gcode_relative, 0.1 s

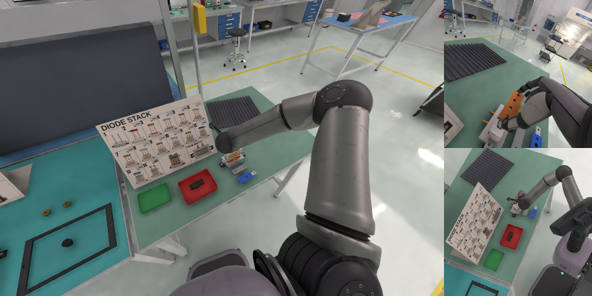R 527 -214 141, 44 8 -89, 19 -98 1, 42, tips 13 1 105, 13 74 105, 5 38 52, -8 37 46. Base. Head -18 52. Camera 123 -25 673, 58 -19 -79, -31 -95 0

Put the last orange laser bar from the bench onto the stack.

G91 G1 X0.0 Y0.0 Z0.0 A0.0 B0.0 C0.0 S27.4
